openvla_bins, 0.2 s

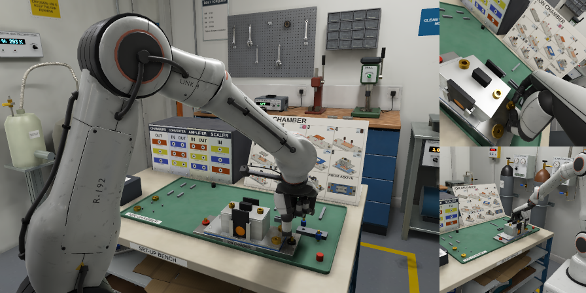R 183 237 855, 1 98 22, 30 -21 93, 4, tips 18 48 154, 26 84 155, 9 64 89, -14 60 80, -31 59 73. Base. Camera 491, -3 -96 -27

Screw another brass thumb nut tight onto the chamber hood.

128 128 127 128 127 130 0 126 122 130 127 132 131 128 128 128 128 128 128 128 128 128 128 128 128
